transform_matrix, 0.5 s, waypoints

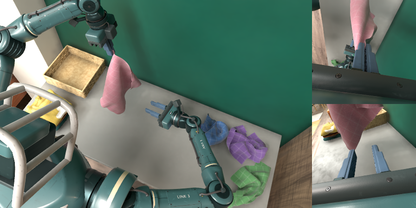R 477 -146 928, 16 95 -26, 99 -16 -1, 33. L 486 21 1203, 0 -21 -98, 100 0 0, 2. Base. Camera -15 -329 1911, 46 15 -88, 39 -92 5
right matrix: 0.054 0.986 0.156 0.477 0.257 -0.165 0.952 -0.146 0.965 -0.011 -0.262 0.928; gripper: 0.033
left matrix: -0.002 1.000 0.001 0.486 0.978 0.002 -0.208 0.021 -0.208 0.001 -0.978 1.203; gripper: 0.002
base: 0.000 0.000 0.000

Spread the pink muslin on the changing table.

right matrix: 0.131 0.877 0.462 0.467 0.270 -0.480 0.835 -0.136 0.954 0.015 -0.300 0.940; gripper: 0.036
left matrix: -0.001 1.000 0.001 0.487 0.978 0.002 -0.207 0.021 -0.208 0.001 -0.978 1.203; gripper: 0.000
